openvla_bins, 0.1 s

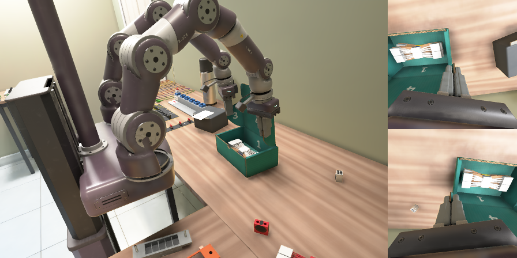R 244 11 858, 21 86 46, -64 -23 73, 7. L 149 -73 1059, 21 86 46, -14 -44 89, 7. Base. Camera 1461, -13 -89 -44

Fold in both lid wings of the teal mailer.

126 128 131 133 141 133 1 128 130 126 127 117 119 1 128 128 128
